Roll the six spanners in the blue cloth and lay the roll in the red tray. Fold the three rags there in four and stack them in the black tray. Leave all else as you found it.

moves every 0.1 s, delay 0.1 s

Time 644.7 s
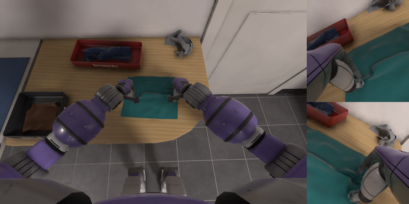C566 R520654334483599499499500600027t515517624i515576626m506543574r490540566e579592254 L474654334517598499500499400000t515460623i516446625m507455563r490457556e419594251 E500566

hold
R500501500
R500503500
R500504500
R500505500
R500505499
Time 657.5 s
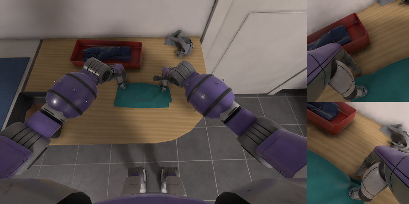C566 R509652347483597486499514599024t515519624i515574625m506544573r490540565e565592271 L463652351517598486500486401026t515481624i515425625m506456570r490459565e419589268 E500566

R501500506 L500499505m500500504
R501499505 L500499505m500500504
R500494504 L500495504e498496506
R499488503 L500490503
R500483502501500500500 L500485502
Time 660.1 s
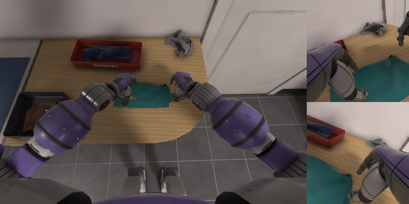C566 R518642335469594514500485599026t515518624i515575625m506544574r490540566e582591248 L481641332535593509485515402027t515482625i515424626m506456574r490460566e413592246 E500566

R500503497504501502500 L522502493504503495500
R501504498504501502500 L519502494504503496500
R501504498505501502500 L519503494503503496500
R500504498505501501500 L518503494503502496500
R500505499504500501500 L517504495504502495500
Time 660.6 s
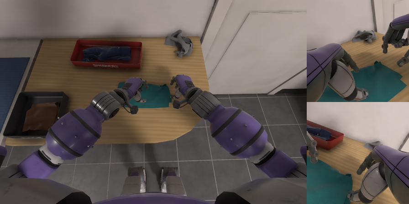C566 R518643335467592521502478598026t515518624i515575625m506544574r490540566e580593243 L490642329542590512482521404027t515482625i515424626m506456574r490460566e418595243 E500566

R500508499502500501500 L517508495
R501510500 L517512496501501499500
R500513500 L515516497
R500515500e496502500 L510518498
R500514500e496502500 L504516499
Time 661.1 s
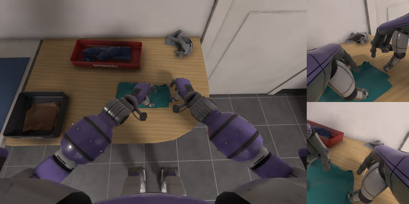C566 R518649335466591523502477597026t515518624i515575625m506544574r490540566e578594241 L498648327544589514481524405027t515482625i515424626m506456574r490460566e425597241 E500566

R500511500e496502499 L501512499
R500506500e497502499 L500507500
Re499501499
L500500500
R500500500
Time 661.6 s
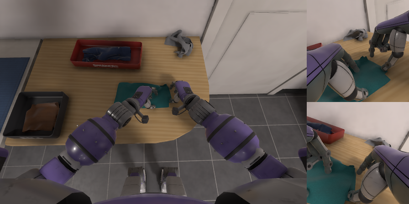C566 R518652334466591523502476597026t515518624i515575625m506544574r490540566e577594241 L499652327544589514481524405027t515482625i515424626m506456574r490460566e426598241 E500566

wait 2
R500501500
L500501500
R500501500 L500502500
R500502500
hold
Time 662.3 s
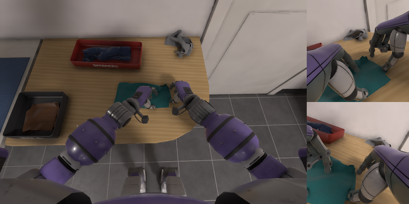C566 R518652334466591523502476597026t515518624i515575625m506544574r490540566e577595241 L499652327544589514481524405027t515482625i515424626m506456574r490460566e426598241 E500566

hold
hold
R499501497 L500501500
R499501494t499500500
R499501492t499500501 L500501500t499500500
R500501492t499499501
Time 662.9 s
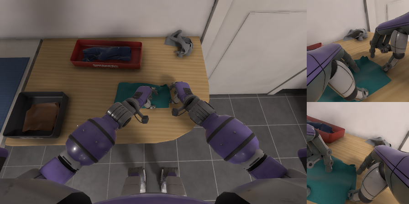C566 R518653333466591523502477597025t516520624i515575625m506544574r490540566e577595239 L499652327544589514481524405026t515482625i515424626m506456574r490460566e426598241 E500566

R500501492
R500502492t498496500
R500502492
R500501492t498494500 Lt499501499
hold
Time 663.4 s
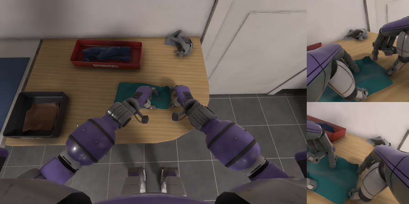C566 R518653328466591523502477597023t515521624i515575625m506544574r490540566e577594235 L499652327544589514481524405026t515481624i515424626m506456574r490460566e426598241 E500566

Rt499494501
Rt499494501 L500501501
hold
R500501499t499494500 L500500500t499500501
R500495499 L499494500
R500488500t499494500 L499487500
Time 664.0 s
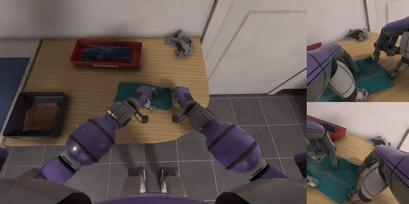C566 R518652327466591522502477597028t515516624i515575625m506544574r490540566e577594235 L498652327544589513481524405027t515482624i515424626m506456574r490460566e426598241 E500566

R500484501501495499500t499499500 L498483502500504501500
R499484501500490497500t500503500 L495484503499508503500
R499486501499486495500t501504500 L492486507499510504500
R498488500499483495500 L490489509499512504500
R498491499499483495500 L489491511499513504500
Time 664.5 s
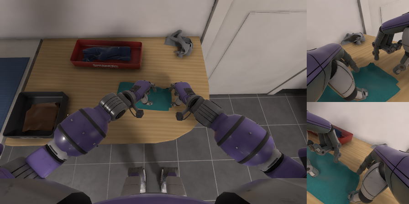C566 R517644327469594515479478595027t515518625i515575625m506544574r490540566e588588244 L495644329540591506464522409027t515482625i515424626m506456574r490460566e415593251 E500566

R497492498499483495500 L488492512499513504500
R496493498499482495500 L488494512499513504500
R496495498498482495500 L488496512499513504500
R496497498499483494500 L490497512499514504500
R494497498501483494500 L491497512501515505500
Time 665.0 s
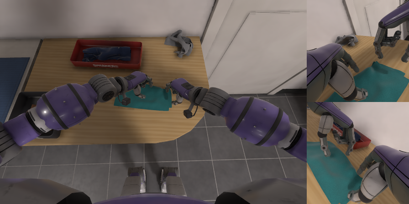C566 R515641326475597506452482586026t515518625i515575625m506544574r490540566e597578259 L489641335534594497444518419027t514482625i515424626m506456574r490460566e405580270 E500566

R490498498503483494500 L492497511502516506500
R488498497503484493500 L493498510502516506500
R485498497503483493500 L492498511502516506500
R483498497503483493500e494490526 L493498510501515505500
R483499498503484493500 L495498509501515505500
